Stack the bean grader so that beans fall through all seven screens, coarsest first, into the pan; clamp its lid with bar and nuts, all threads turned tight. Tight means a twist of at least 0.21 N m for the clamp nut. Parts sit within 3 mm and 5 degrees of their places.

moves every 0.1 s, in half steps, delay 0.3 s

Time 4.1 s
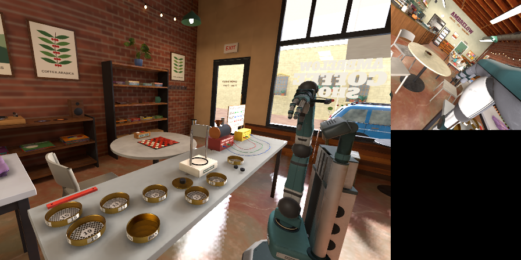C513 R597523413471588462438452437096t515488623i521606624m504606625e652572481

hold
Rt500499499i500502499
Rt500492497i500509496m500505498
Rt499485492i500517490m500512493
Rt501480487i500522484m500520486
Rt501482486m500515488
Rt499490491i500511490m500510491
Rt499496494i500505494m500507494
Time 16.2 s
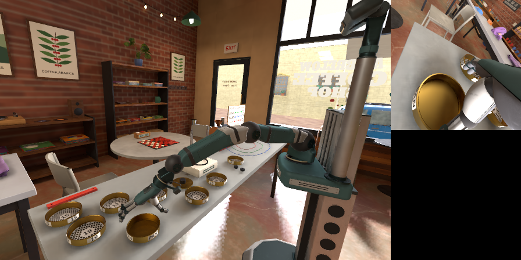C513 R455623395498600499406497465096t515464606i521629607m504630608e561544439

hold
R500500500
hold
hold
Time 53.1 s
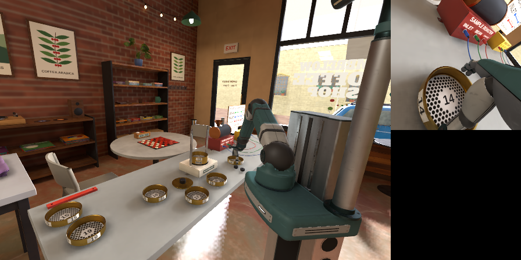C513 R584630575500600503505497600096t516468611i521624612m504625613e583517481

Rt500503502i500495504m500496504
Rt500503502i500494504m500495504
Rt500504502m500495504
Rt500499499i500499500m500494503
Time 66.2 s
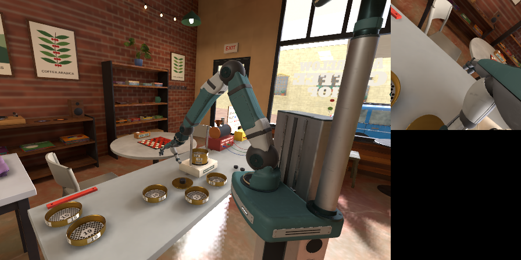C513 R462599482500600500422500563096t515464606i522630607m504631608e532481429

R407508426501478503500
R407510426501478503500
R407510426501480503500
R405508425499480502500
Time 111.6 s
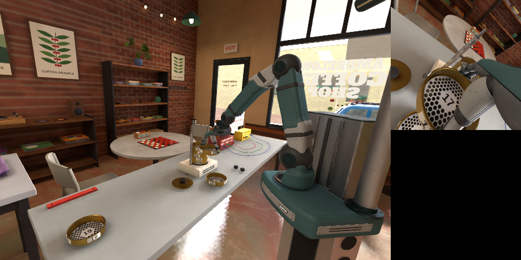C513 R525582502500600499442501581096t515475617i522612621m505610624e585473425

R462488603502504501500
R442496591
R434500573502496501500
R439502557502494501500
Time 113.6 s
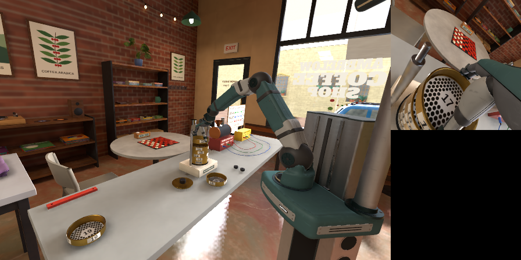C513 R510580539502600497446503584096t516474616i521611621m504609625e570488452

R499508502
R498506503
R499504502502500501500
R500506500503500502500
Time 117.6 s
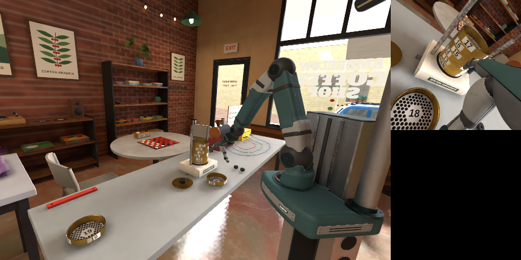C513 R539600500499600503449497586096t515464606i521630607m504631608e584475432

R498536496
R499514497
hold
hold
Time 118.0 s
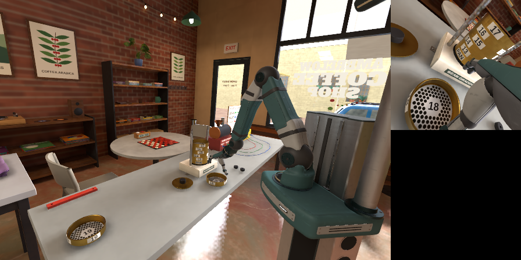C513 R537616496498600503446497584096t515464606i521630607m504631608e575482444

R499500502500500500500
hold
hold
hold
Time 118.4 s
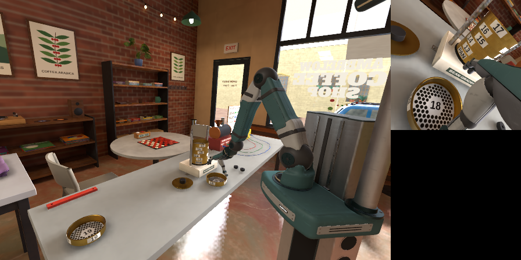C513 R537617496498600503446496584096t515464606i521630607m504631608e574483445

R501526498
R499554497
R498566499
R499558497
R502536497
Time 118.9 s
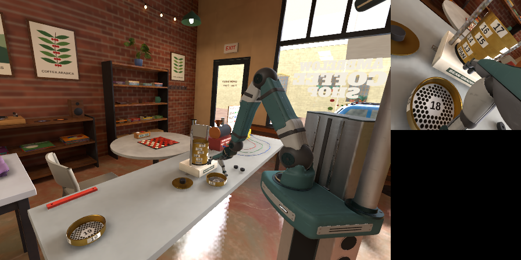C513 R537620496498600503446497584096t515464606i521630607m504631608e571486450

hold
hold
hold
Rt500505505i500495505m500495505
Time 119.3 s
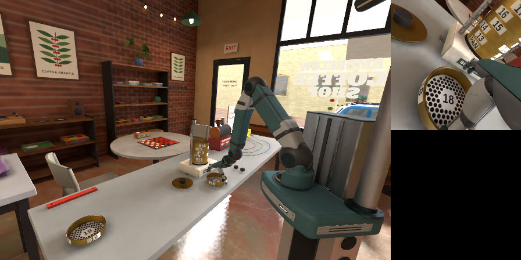C513 R537630495498600503446497584096t515464606i521630607m504631608e567492456

hold
Ri500494505
Rt500503503i500493505m500495504
Ri500493505m500495504
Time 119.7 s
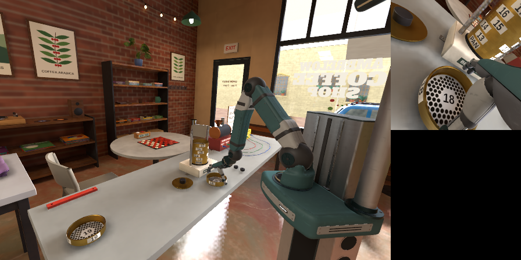C513 R537630495498600503446496584096t515466608i521628609m504629610e567492456

Rt500503502i500494504m500495504
Rt500503502i500494504m500495504
Rt500503502i500494504m500495504
Rt500499499i500499500m500494503
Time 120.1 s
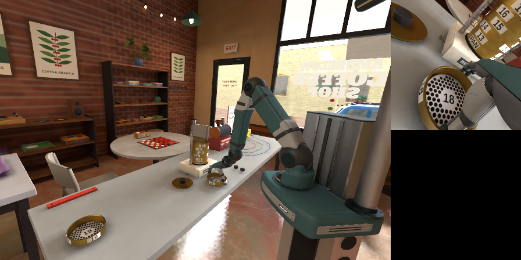C513 R537630495498600503446497584096t515470612i521619616m504622616e567492456

Rt500497497i500500499m500494503
Rt500497498i500501499m500494504
hold
Rt500503502i500498501m500499499
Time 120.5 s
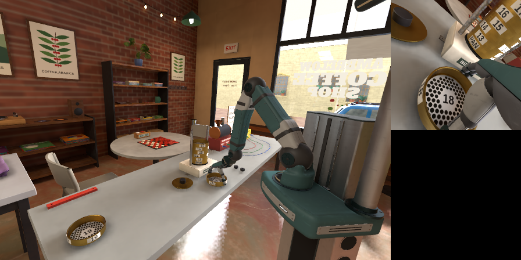C513 R537630495498600503446496584096t515469612i521617617m504615620e567492456

Rt500513507i499490504m500496499
Rt501522511i499483506m500492500
Rt501523510i499483505m500490502
Rt500522508i499480506m500486503
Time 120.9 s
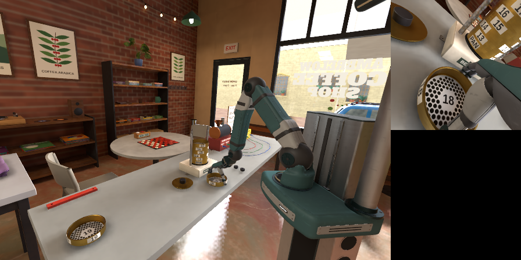C513 R537630495498600503446497584096t515469612i521617617m504613621e567492456

Rt500523508i499480507m500485504
Ri499480506
Rt498521507m501485503
hold
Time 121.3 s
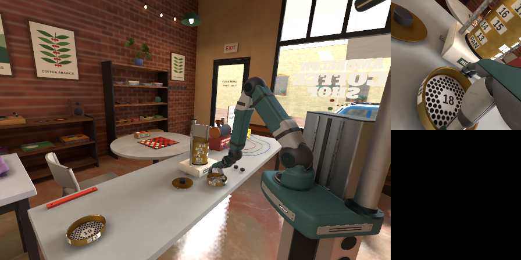C513 R537630495498600503446496584096t516476617i521613619m504612621e567492456

R500484500
R500452500498500499500
R499416502497500498500
R500392500t498520506
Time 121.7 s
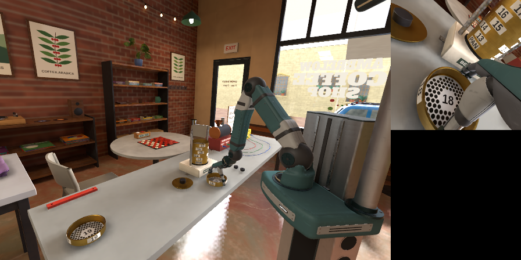C513 R537630495498600503446496584096t516477617i521613619m504611622e567492456

R500384504497500498500
R500384512497502498500
R501384526498504499500
R502386536498506499500t497518506i499479506m501484503
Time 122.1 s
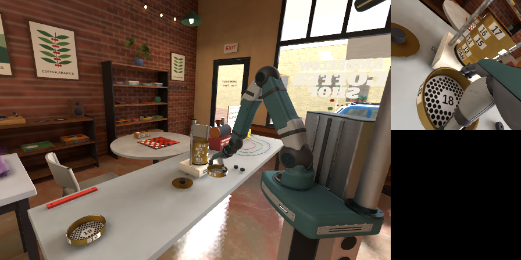C513 R537612495499600502446498584096t516477617i521613619m504611622e575482444

R500392547498506499500
R499396557500506500500
R490410568500506500500
R476430581500504500500
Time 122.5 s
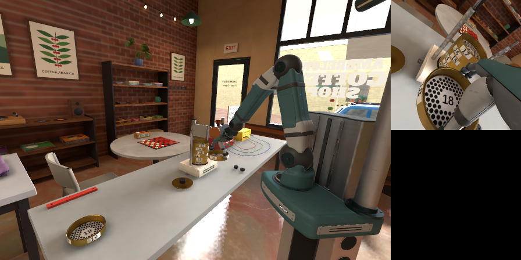C513 R537586502500600500449500586096t515476617i522613620m504611623e588473425

R454456589t497518505
R437482591500496500500
R422498584500494500500
R415504577502492501500
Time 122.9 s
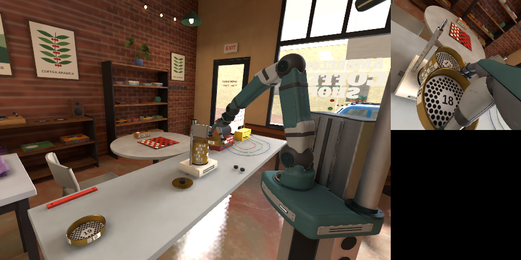C513 R534572516500600500451500587096t515476617i522613620m504611623e589473425

R418504568t497515505m501483503
R431504557502494501500
R452502539
R475502515
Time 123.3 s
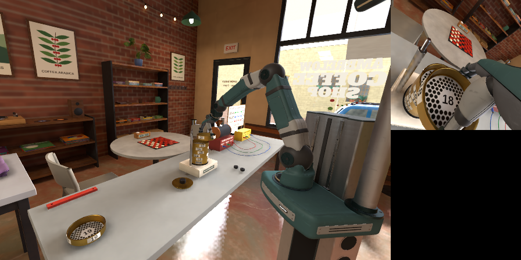C513 R516571534500600499448501585096t515477617i522613620m504612623e576481444

hold
Rt498514505m501482502
R500498500502500501500
hold
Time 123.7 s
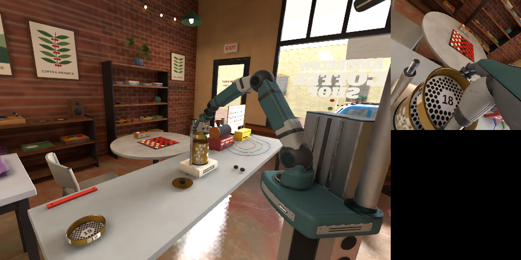C513 R510571539500600499446501584096t515477617i522613620m504611624e572485448

hold
hold
hold
hold
R503510499
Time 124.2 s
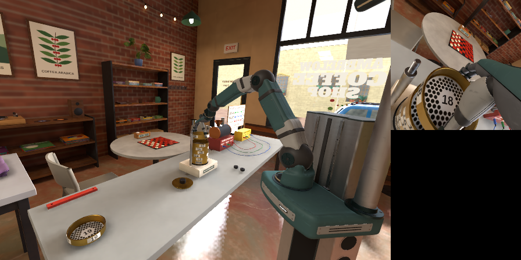C513 R510571539500600500446500584096t515476617i522613620m505611624e573485448

R503522499498500499500
R502526501495500497500
R500520500495500497500
R500514500497500498500
R500510500
R499508502
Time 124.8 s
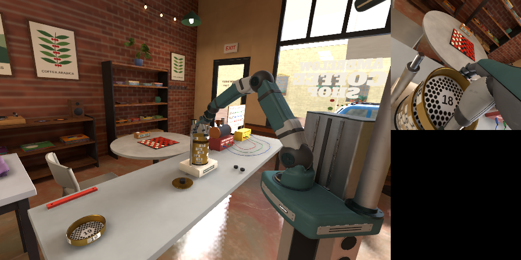C513 R510576539501600498446502584096t515476617i522613620m505611624e571487450

R498506503
R499506502502500501500i498478505m501482502
R500504500505500503500
R501504498507500504500
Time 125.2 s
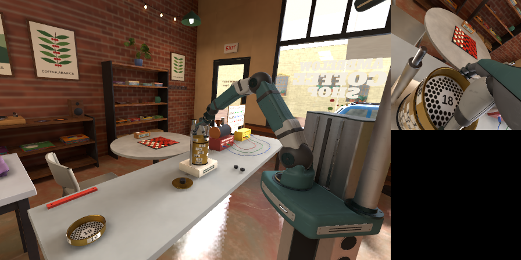C513 R510578540502600497446503584096t515476617i522613620m505611624e571488451

R501506498507500504500
R502506497505500503500
R502506497503500502500
R502504497502500501500
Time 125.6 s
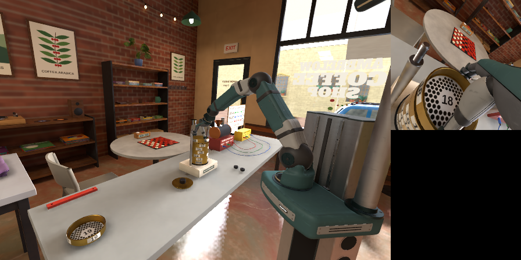C513 R510579540500600500446500584096t515476617i522612620m505611624e571487451

hold
hold
Rt502513505i498484505m500486502
Rt498504502i499495502m500495501
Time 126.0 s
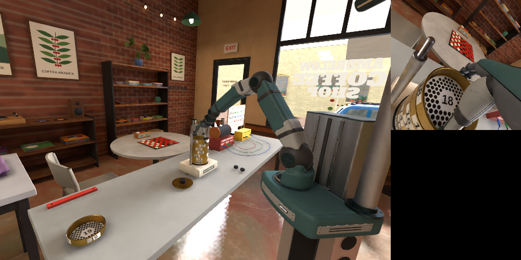C513 R510580539498600504446496584096t516476617i522612620m505611624e572486450

Rt497499499i500501499m500501499
R500502500t498497498i500503498m500503498
Rt500496497i500504497m500504497
Rt500489489i500514488m500518485
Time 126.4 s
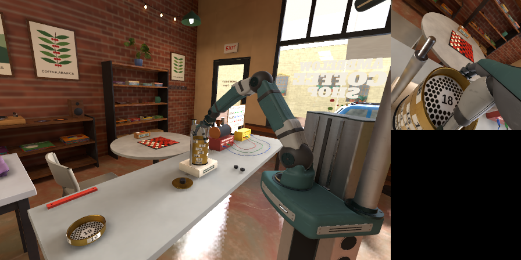C513 R510580539498600504446496584096t517475617i522614619m504611623e572486450

Rt499489486i499515487m500516486
Rt499493491i499511491m500511491
Rt500499498m500504497
Ri500500501
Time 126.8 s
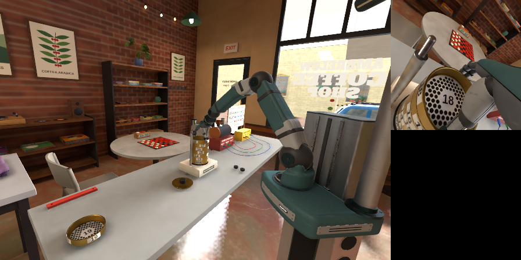C513 R510580539498600503446496584096t516466610i522623612m504623615e572486450

R501494498t501500501m500501499
R506470494498500499500
R517446487495502497500
R544448465495504497500
R567466442497506498500
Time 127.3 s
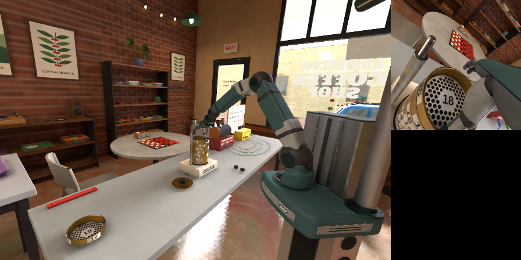C513 R510579539498600503446497584096t515463606i521630607m504630608e572486449

R568482420
R553490406500498500500
R522498397498492499500
R491500393498486499500
